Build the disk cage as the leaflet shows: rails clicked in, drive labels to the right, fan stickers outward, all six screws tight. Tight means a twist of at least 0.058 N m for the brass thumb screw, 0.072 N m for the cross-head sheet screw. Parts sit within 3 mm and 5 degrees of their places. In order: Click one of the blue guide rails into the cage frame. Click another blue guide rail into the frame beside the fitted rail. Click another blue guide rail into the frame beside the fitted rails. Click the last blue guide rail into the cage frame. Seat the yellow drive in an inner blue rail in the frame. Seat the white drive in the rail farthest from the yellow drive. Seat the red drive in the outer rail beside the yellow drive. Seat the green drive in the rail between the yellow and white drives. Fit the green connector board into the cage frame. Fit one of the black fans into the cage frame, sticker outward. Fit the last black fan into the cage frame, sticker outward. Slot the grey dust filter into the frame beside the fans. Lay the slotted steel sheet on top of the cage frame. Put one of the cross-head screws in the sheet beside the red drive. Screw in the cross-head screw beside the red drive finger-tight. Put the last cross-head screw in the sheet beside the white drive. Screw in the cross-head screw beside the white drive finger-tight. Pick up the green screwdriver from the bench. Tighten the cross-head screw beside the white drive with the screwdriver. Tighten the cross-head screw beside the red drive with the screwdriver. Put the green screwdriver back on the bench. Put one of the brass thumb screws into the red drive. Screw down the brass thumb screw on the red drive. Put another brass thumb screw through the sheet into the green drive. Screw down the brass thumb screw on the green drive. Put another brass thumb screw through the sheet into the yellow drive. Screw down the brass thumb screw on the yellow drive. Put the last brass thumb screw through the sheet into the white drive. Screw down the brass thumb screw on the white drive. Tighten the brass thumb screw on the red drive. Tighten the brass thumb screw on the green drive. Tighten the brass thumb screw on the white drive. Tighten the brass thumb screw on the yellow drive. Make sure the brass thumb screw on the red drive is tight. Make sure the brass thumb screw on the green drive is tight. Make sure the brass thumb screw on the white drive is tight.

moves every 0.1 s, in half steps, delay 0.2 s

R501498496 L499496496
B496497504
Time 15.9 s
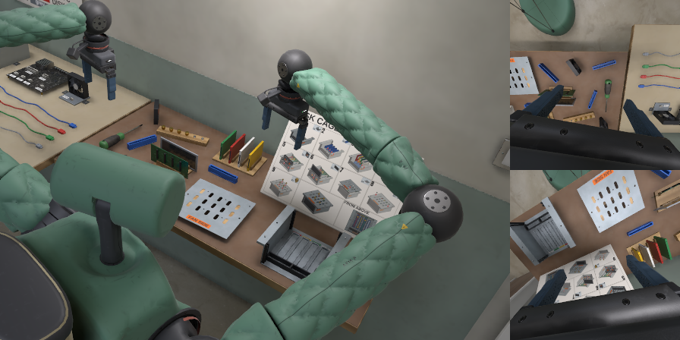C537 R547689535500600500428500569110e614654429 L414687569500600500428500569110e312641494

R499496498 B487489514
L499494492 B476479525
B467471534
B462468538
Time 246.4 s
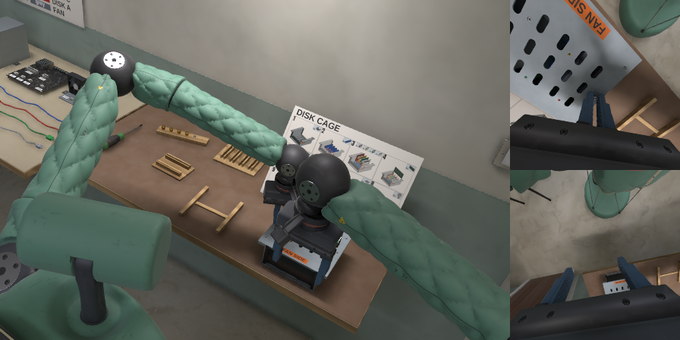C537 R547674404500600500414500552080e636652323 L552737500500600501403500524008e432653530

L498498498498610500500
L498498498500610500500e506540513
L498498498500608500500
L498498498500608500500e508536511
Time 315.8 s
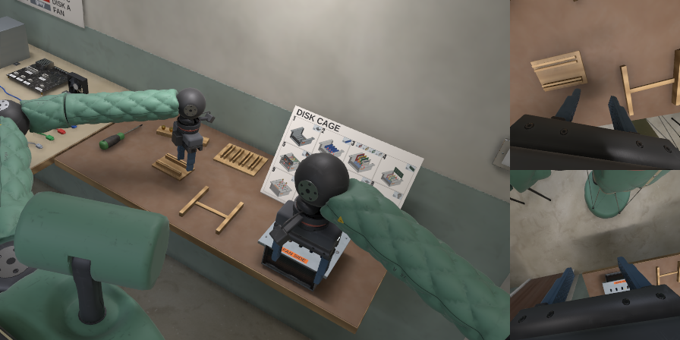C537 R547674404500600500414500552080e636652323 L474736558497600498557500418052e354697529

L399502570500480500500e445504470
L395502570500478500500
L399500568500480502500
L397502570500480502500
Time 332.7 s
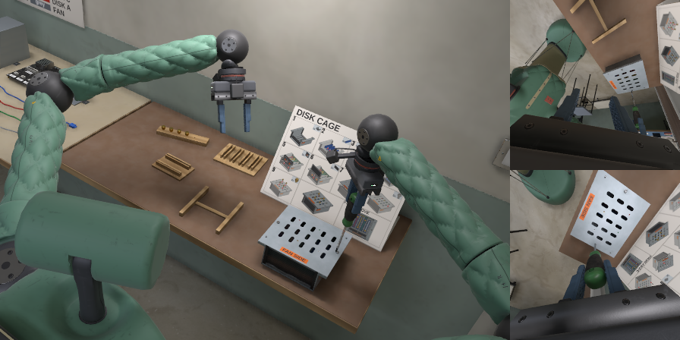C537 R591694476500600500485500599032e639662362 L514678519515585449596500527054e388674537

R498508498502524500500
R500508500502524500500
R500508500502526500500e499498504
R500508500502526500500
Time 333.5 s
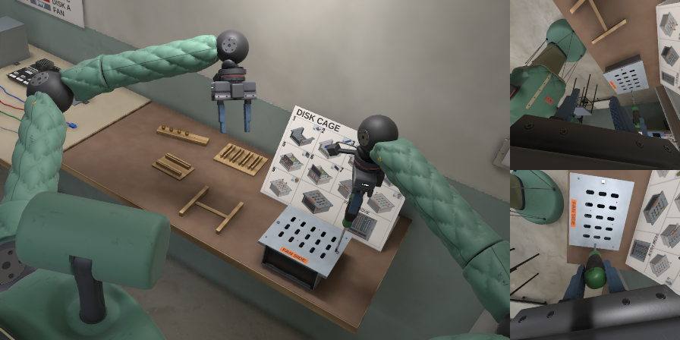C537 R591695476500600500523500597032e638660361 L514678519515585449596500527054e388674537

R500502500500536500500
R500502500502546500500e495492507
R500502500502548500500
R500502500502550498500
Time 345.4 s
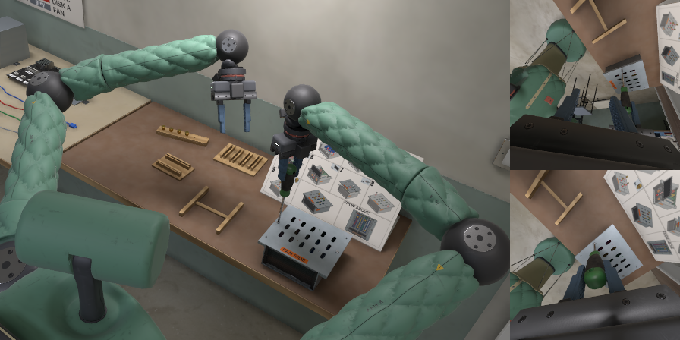C537 R551695500501600498588500547032e620644395 L514678519515585449596500527054e388674537

R502510498500532500500e495496505
R502510498500526500500
R502510498500526500500
R502510498500526500500
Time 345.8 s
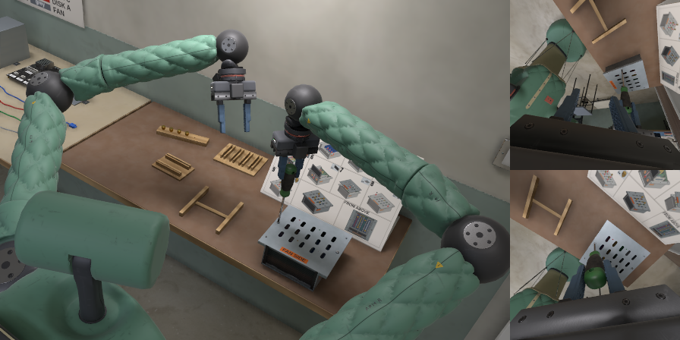C537 R552695500501600497597500525032e619641394 L514678519515585449596500527054e388674537

R501510496500524500500
R501510496500524500500
R502510498500524498500
R500510498500526498500
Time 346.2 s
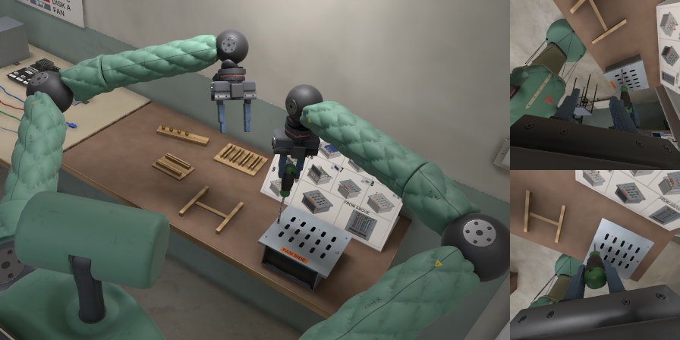C537 R552695500500600498600500506032e618640394 L514678519515585449596500527054e389674537

R502510498500526500500
R502508498500524500500
R501508496500524500500
R501508496500528498500e493494507
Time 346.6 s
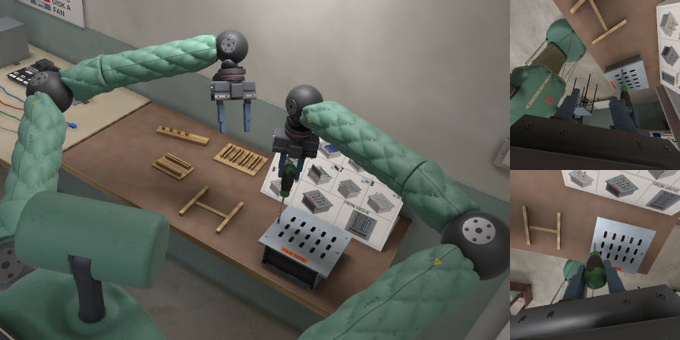C537 R552695500499600497599500487032e617638393 L514678519515585449596500527054e388674537

R502508498500536500500e491490505
R502508498500546498500
R502508498500550498500
R504508497500552500500
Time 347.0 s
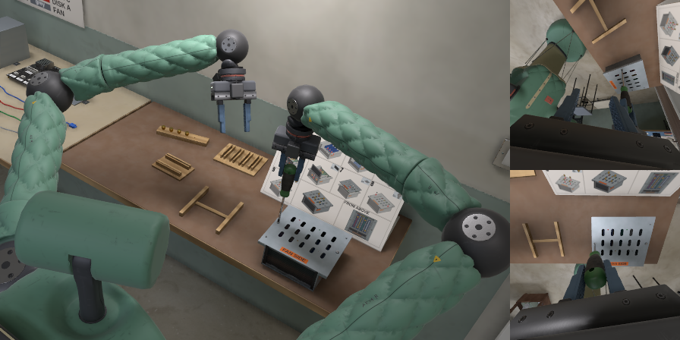C537 R552695500499600497592500461032e616634392 L514678519515585449596500527054e388674537

R503508495500552500500
R501508496500550498500
R502508498500552498500e486484504
R502508498500548498500
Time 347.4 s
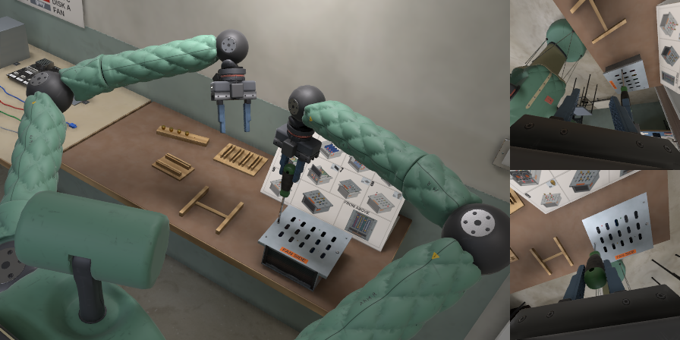C537 R552695500498600498571500430032e614631390 L514678519515585449596500527054e389674537

R503508495500532498500
hold
hold
hold
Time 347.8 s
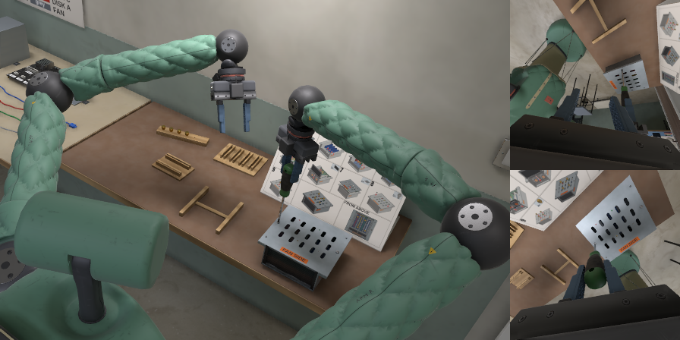C537 R552695500498600498554500416032e612628389 L514678519515585449596500527054e389674537

R502504498500490500500
R502500498500478498500
R501492496502482498500
R501484496
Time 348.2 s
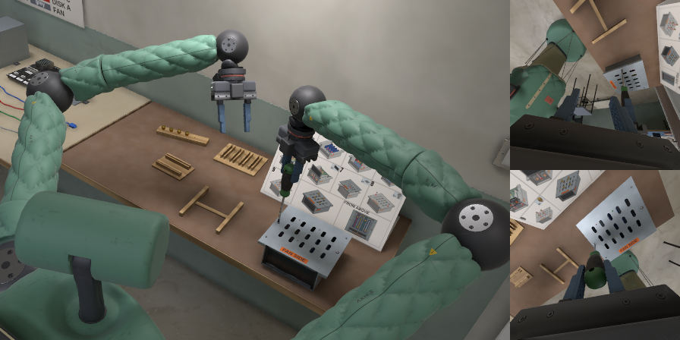C537 R552695500498600498561500421032e613629390 L514678519515585449596500527054e389674537

R499474494
R495472493500500500500
R497480494
R499490496
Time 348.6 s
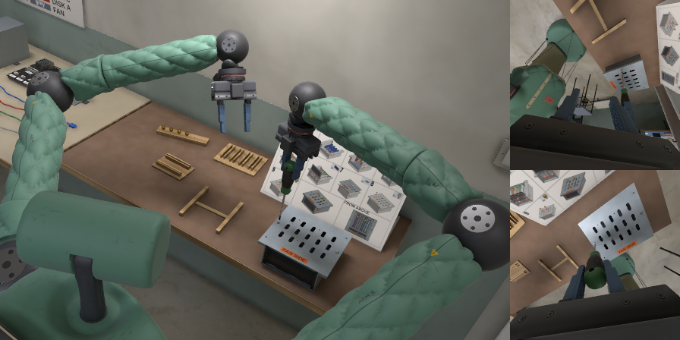C537 R552691500498600498563500422032e612628389 L514678519515585449596500527054e388674537

hold
hold
hold
hold
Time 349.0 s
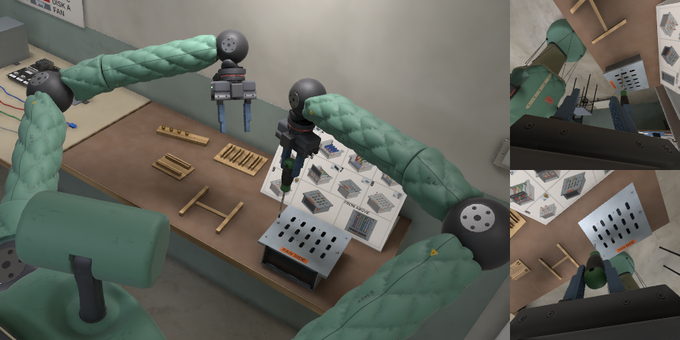C537 R552690500498600498563500422032e612627389 L514678519515585449596500527054e388674537

R499484492
R496474488500494500500
R496478488495470505500
R496490488489444510500e511534531
R498500488485426510500e510542541
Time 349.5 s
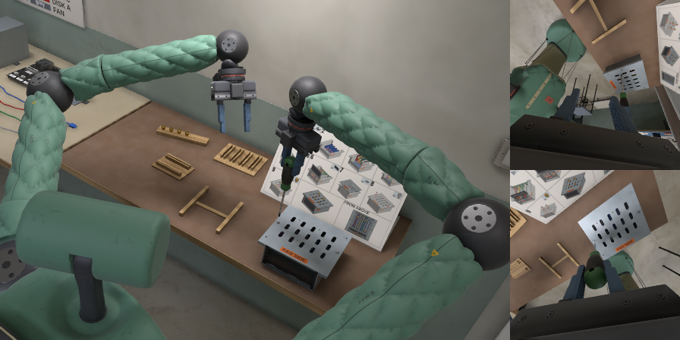C537 R551687499498600497567500426032e613628388 L514678519515585449596500527054e388674537

R498500486483416511500e507546547
R498498484481414507500e502542550
R497498480480416503500e496534551 L499496496
R497498480480414499500e483514545
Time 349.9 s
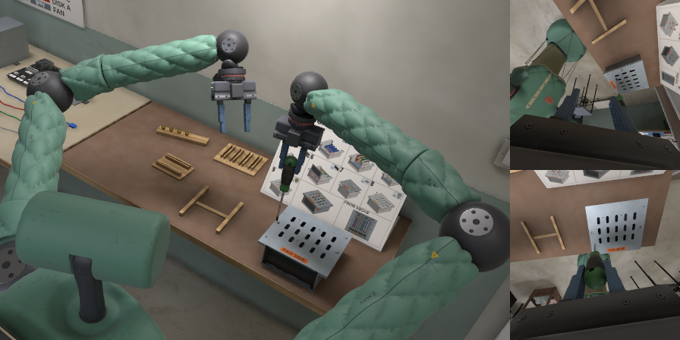C537 R551687496496598483597500475032e614635396 L514678519515585449596500527054e388674537

R501498482481414497500e458468531
R502496484481414495500e435426512
R504496483482414491500e426416505
R504498487486414486500e431426500
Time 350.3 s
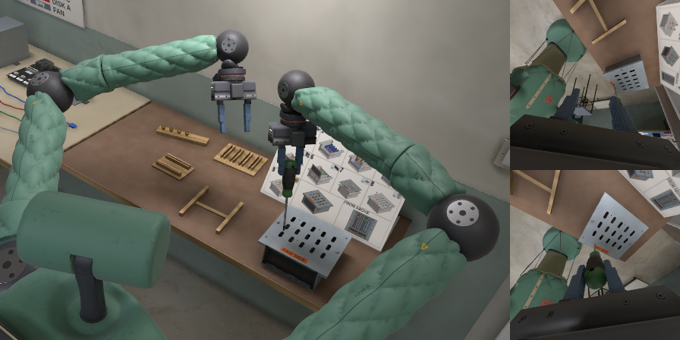C537 R551688493513595470592500540032e606627400 L514678519515585449596500527054e388674537

R506496489488414486500e454452501
R507496493489414483500e484486502
R507500495491412481500e502502500
R503498495495416482500e513506490
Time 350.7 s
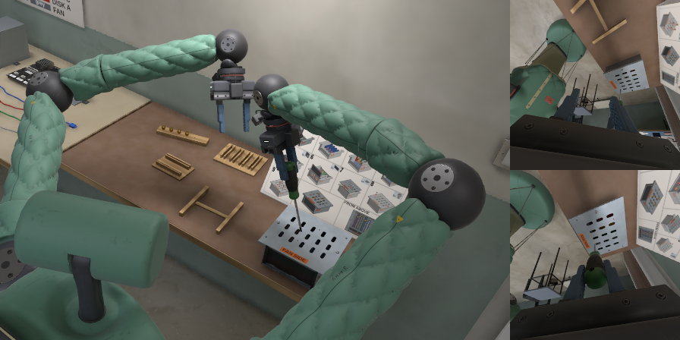C537 R551687491541589478548500588032e596615397 L514678519515585449596500527054e389674537

R497496496499416482500
R495496497503414479500e532512469
R494496499505414481500
R494496501508414483500e564544456
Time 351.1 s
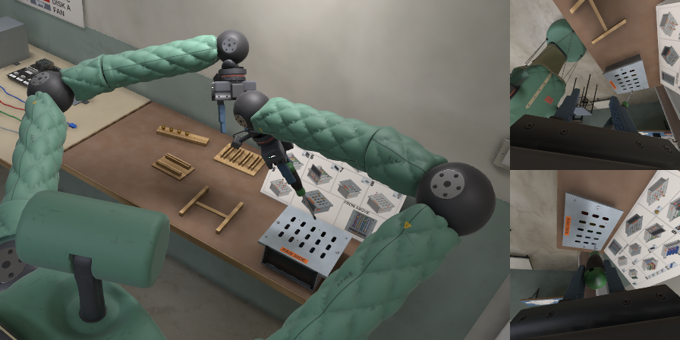C537 R552688491558581510484500599032e601615390 L514678519515585449596500527054e389674537

R492498501512414484500 L505498495
R490498500514416488500 L524498484
R486496498517412489500 L544496469
R483496496519414491500e583586419 L564494454500498500500e562490507
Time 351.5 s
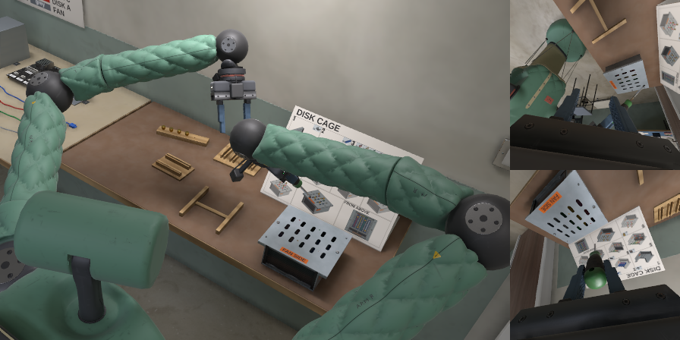C537 R550687492548571552426500568032e616625376 L515678519515585449596500527054e391674537

R481498493519414495500e578594415 L578494444e574486505
R478496491518420499500e569598423 L575494446e575488503
R481496493518428501500e557590433 L564494454498500498500e569492502
R487496494514446502500 L542494469
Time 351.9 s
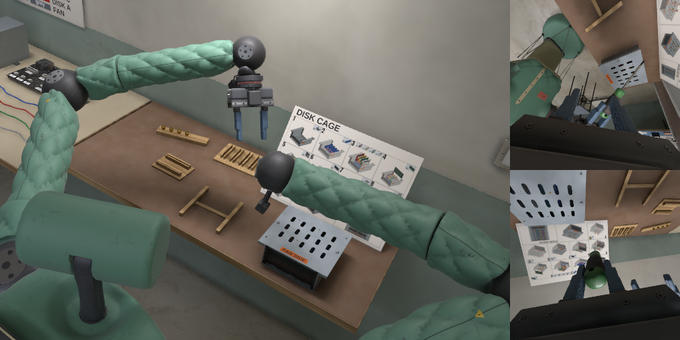C537 R545687491508560580400501509032e632643357 L530677509515585449596500528054e404670538

R489496496509464503500 L523494480
R491496497505482503500 L507496491
hold
hold
